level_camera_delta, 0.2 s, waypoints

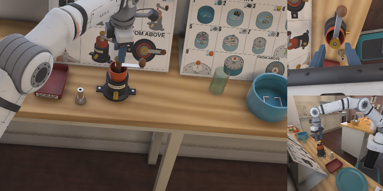R 19 872 864, -1 100 1, 24 1 -97, 42. Camera 1055, 8 78 63, 99 -11 0

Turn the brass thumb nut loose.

R500526500500500500500
